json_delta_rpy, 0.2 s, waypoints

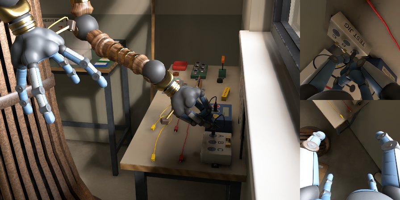R 478 -227 1179, 27 21 -94, 49 -87 -5, 195, tips 0 -110 179, 109 0 179, 0 109 179, -109 0 179. L 692 236 934, 68 26 -68, -64 -25 -73, 0, tips 0 -24 140, 10 -5 178, 0 23 101, -11 -5 178. Camera 1108 -756 1507, -52 75 -40, 83 55 -4

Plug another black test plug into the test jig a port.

{"right": {"position": {"x": 0.9, "y": 0.3, "z": -0.2}, "rotation": {"roll": -0.1, "pitch": 0.1, "yaw": 0.0}, "middle": {"middle_x": 0.0, "middle_y": -0.1, "middle_z": 0.0}, "ring": {"ring_x": 0.1, "ring_y": 0.0, "ring_z": 0.0}}, "left": {"position": {"x": -1.9, "y": 1.3, "z": -14.2}, "rotation": {"roll": 0.0, "pitch": 0.5, "yaw": 0.0}, "thumb": {"thumb_x": 0.0, "thumb_y": -10.0, "thumb_z": -17.2}, "index": {"index_x": -12.9, "index_y": 7.3, "index_z": -7.7}, "middle": {"middle_x": 0.0, "middle_y": 1.2, "middle_z": 7.0}, "ring": {"ring_x": 13.5, "ring_y": 5.3, "ring_z": -7.8}}}
